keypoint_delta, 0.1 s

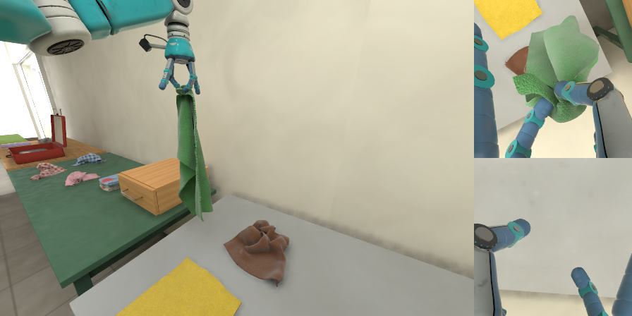R 381 183 41, 0 100 0, -29 0 96, 60, tips 0 -37 124, 96 0 109, 0 36 123, -92 0 112. L -162 -45 546, -1 100 0, -93 -1 37, 6, tips 0 12 121, 82 0 120, 0 -7 119, -76 0 121. Base. Head 34 17. Camera 541, 0 30 95, 100 0 0

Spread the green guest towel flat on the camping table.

R500500500499500504501500495i500500500m500500500r496500496 L500500500505499498495499502t500480486i503500497m500524481r500500500 B500500500
